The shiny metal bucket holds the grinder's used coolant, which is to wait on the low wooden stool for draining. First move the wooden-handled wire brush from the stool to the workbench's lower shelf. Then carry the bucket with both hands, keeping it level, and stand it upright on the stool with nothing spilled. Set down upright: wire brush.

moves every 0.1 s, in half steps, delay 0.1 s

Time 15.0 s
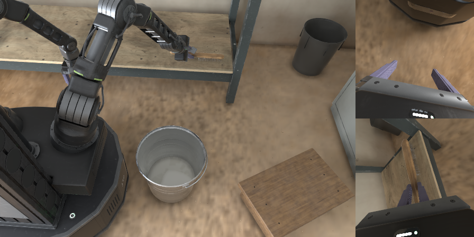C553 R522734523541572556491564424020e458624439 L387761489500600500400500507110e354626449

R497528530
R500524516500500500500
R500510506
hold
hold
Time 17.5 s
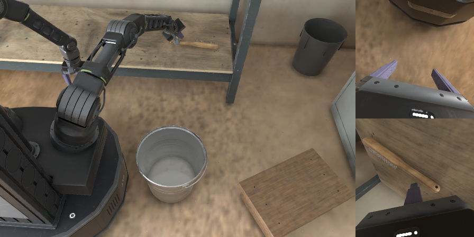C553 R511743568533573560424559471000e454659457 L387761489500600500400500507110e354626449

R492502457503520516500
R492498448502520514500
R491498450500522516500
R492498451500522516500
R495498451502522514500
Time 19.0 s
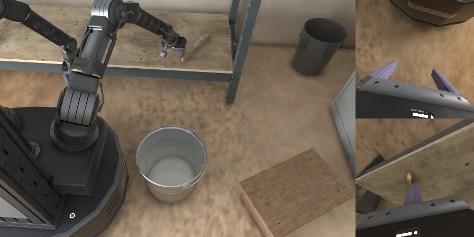C553 R512740532535584543409518538000e446632449 L387761489500600500400500507110e354626449

R514472498505532514500
R528486502505532512530
R537494500506532510500
R535496501506530510535
R530498501505524509500
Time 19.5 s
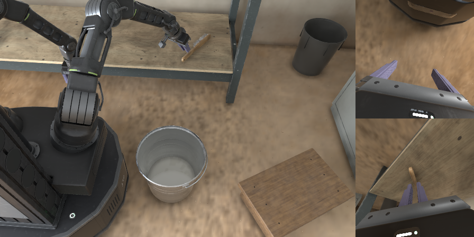C553 R518735532536586536424504565024e444636453 L387761489500600500400500507110e354626449

R520498501504514505500
R508498501503506503500
R502498499
hold
hold
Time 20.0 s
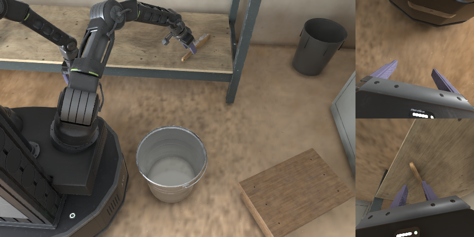C553 R522735532536587535431500573046e445639453 L387761489500600500400500507110e354626449

R501500510500494500500
R503502521500488500500
R508508533499482498500
R510516542502478499500
R513526539502482499500
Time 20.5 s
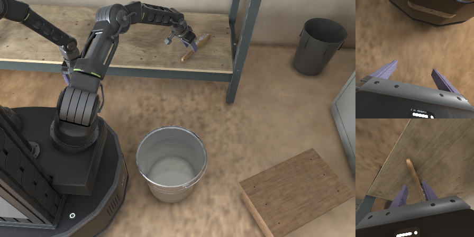C553 R523737538532587538424501565046e449642454 L387761489500600500400500507110e354626449

R513532531502490499500
R511534522
R510528515
R508518509
R504508505
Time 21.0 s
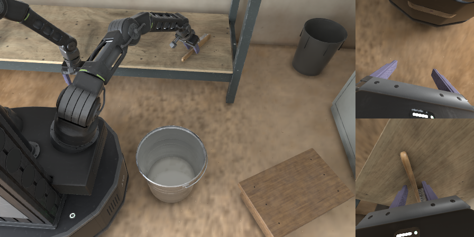C553 R527746545530587540420500560046e456656456 L387761489500600500400500507110e354626449

R500502503
R500498500500498500500
hold
R500496500500500500460
R500498500500500500460
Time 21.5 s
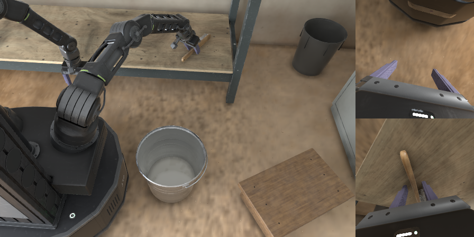C553 R527747546530587540419500559046e458658456 L387761489500600500400500507110e354626449

R499498498500500500460
hold
R500496500502500499461
hold
R499496498500500500500
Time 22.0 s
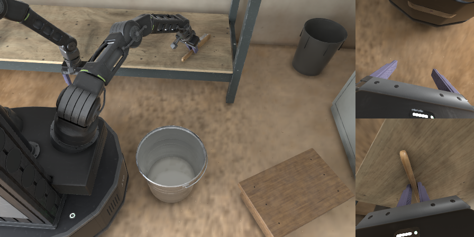C553 R527747546530586541419500559017e458658456 L387761489500600500400500507110e354626449

hold
R499494498
R499480498
R500464500
R500456500
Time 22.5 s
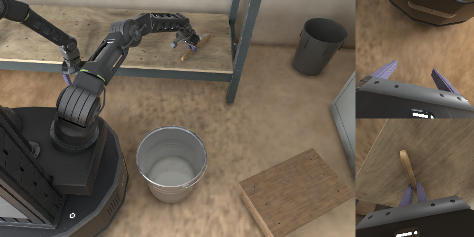C553 R527745545530587540419500559014e457657456 L387761489500600500400500507110e354626449

R500458500
R500472500
hold
hold
R493494498502496499500
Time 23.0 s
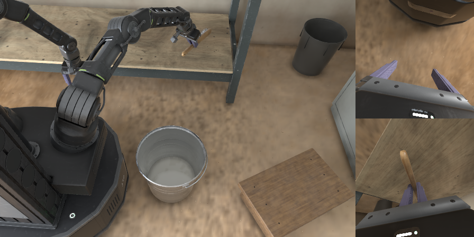C553 R527738546530587540419500559014e457653455 L387761489500600500400500507110e354626449

R485490498500490497500
R475484495500484497500
R465480493499476496500
R457474490499468493500
R450472491499464493500e493448480
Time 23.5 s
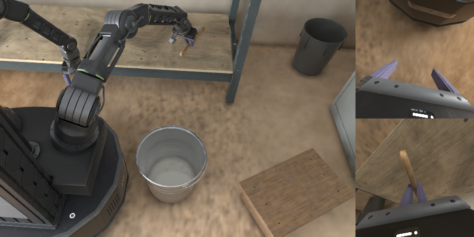C553 R521735544526586544411503545014e455645453 L387761489500600500400500507110e354626449

R447470491499464496500
R445472489498464494500
R447470488499464493500
R448472489499464493500
R450472488498462494500
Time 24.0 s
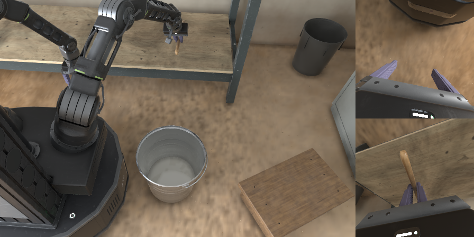C553 R506728542514585550401510511014e455631445 L387761489500600500400500507110e354626449

R447472488498464494500
R446474486502464493500
R440480486505464490500
R436484487507468486500
R429488485508470485500
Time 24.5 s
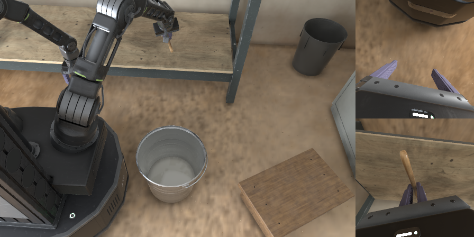C553 R491722538503584554405518477014e457622437 L387761489500600500400500507110e354626449

R425492483511468485500
R425494483512468484500
R423496485514470483500
R423496485514470483500
R422496483512470484500
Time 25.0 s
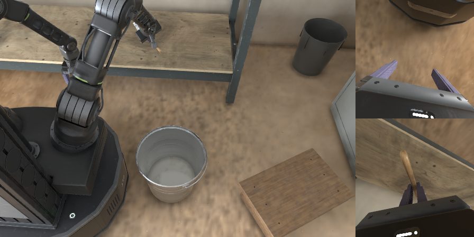C553 R469721534499577563420537453014e459615427 L387761489500600500400500507110e354626449

R422496483512470484500
R422496483514470483500
R422494483515470484500
R420494485515468484500
R423496485514470483500
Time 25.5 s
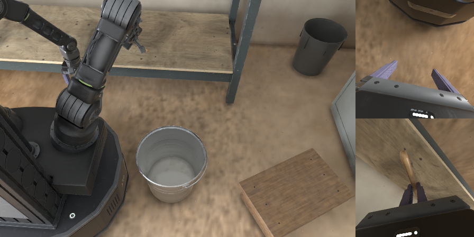C553 R448720529491569572444556439014e464614421 L387761489500600500400500507110e354626449

R433500487515472484500e517512504
R444502490519472486500e529524506
R462506499524476487500e538536510
R477510504528480489500
R491512508529480491500
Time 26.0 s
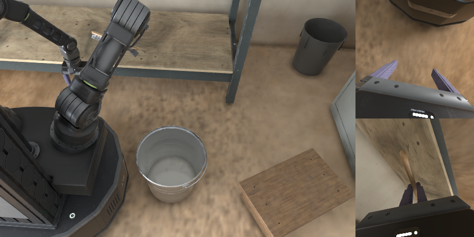C553 R433722528482557580470574440014e470618422 L387761489500600500400500507110e354626449

R495514510530480492500
R495516510533482492500
R497514508535482491500
R498514510533482490500
R497514508532482491500
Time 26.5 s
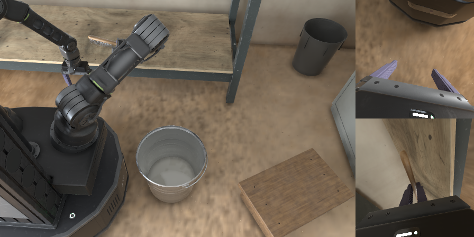C553 R431727531469531590488593464014e484639427 L387761489500600500400500507110e354626449

R495514507530482492500
R497516505530484492500
R497518505526486493500
R497518505519490494500
R497520505510494496500e507540505
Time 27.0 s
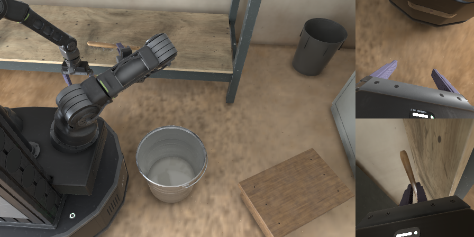C553 R431731532458512590498599486014e489654430 L387761489500600500400500507110e354626449

R500522506504496499500
R500522506503498500500
R500522506
R500522506
R500518503
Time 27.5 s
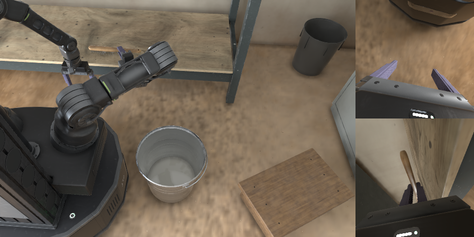C553 R431739534456509589499599490014e489665432 L387761489500600500400500507110e354626449

R500510503
R500504503
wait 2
R499498498
hold
R500498500500500500515
hold
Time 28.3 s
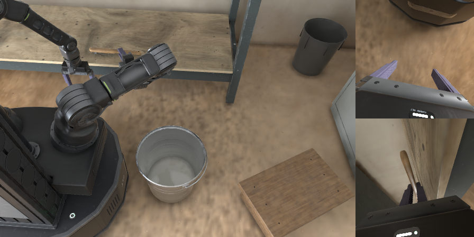C553 R431741535456509589499599490014e489666433 L387761489500600500400500507110e354626449

hold
hold
hold
R499498498
R500498497
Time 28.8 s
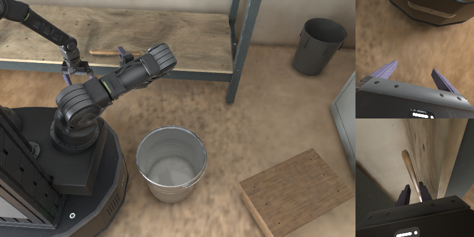C553 R431741535456509589499599490029e489666433 L387761489500600500400500507110e354626449

R504498489
R509496479
R518496463
R526492448
R531484438
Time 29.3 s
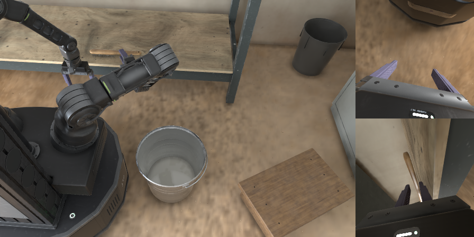C553 R434740528456509589499599489029e490664430 L387761489500600500400500507110e354626449

R536474434500502500503
R541466440497508500500
R543458455496514498509
R546456476493522498500
R550456494487528498507
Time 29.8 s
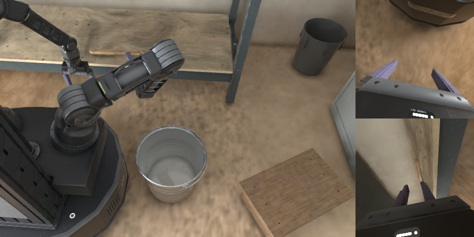C553 R446731513466513593499599485038e494648417 L387761489500600500400500507110e354626449

R552456499486532499500
R551456501487532498507e477434477
R551458501486532496500
R551458498486534499506
R548458498487532498500
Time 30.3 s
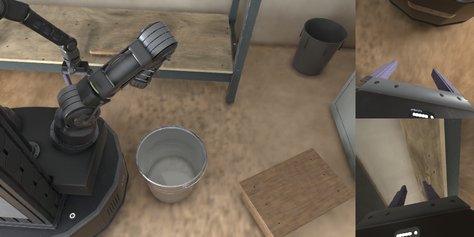C553 R460720513493526596495596474056e488632412 L387761489500600500400500507110e354626449

R546462497487530498500
R534472500490522498500
R520480499494514500500
R510490499497508500500
R503496500499504498503
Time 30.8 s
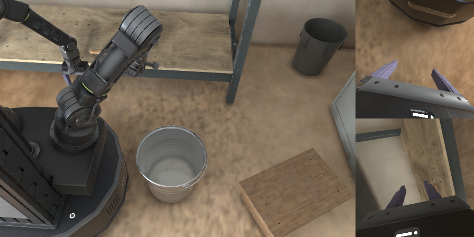C553 R469713513514534593489594467058e478618408 L387761489500600500400500507110e354626449

hold
hold
hold
hold
hold
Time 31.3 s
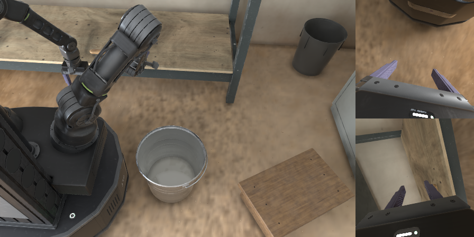C553 R469713513515535593490594467061e478618408 L387761489500600500400500507110e354626449

hold
R502498499
R519506497498506501500
R547520493495516504500
R576536487490526506500
R608552475487536509500
R633566461485546510500
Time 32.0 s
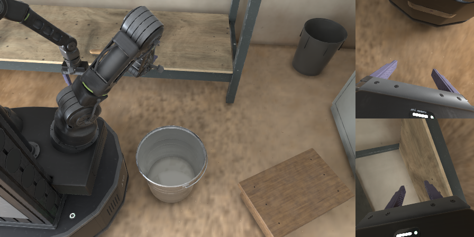C553 R483719511527540587481591464061e479619409 L387761489500600500400500507110e354626449

R654576440484554512500e510522521
R666582416481562511500e508520525
R672580393481570511500e510524526
R668576370482574510500e508526527
R660566352485576507500e507530529
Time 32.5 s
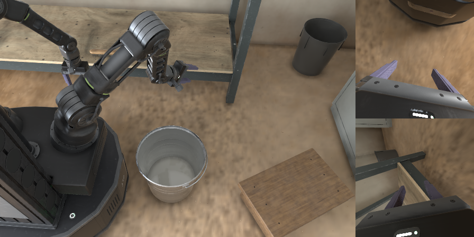C553 R528742488563558553450581470061e482626414 L387761489500600500400500507110e354626449

R648550342488578505500e505530530
R633534339493576501500e503530531
R617516345497574497500e502530533
R602498358502570493500e499528533
R585484375506562489500e496528532
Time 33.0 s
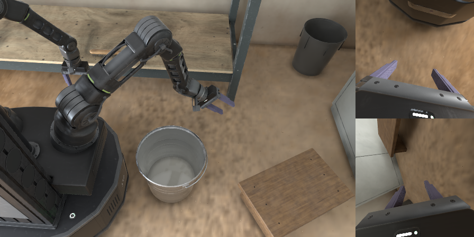C553 R568752442579560492440580511061e484635424 L387761489500600500400500507110e354626449

R571474396508554485500e497526527
R560468416511546485500e497524524
R550466435511538485500e496520522
R539468453509532486500e497518518
R531472468508524488500e496514514
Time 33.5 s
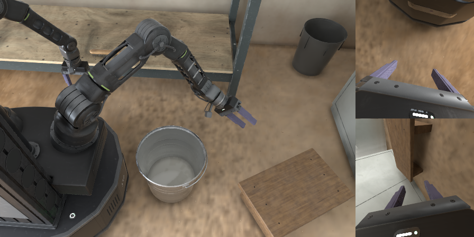C553 R583746422578553466460583538061e483640429 L387761489500600500400500507110e354626449

R521478479506514492500e498510510
R509486489503508495500e497504505
R502494496
hold
hold
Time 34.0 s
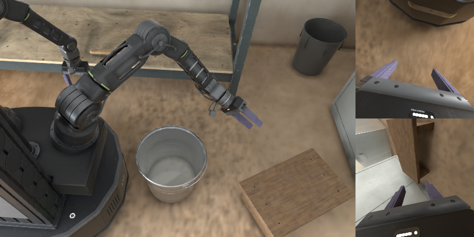C553 R587742418577550460468584545061e483642431 L387761489500600500400500507110e354626449

hold
R503508492
R510522481499500496500
R517540464498500491500
R520556450495498491500
R525564444494498490500
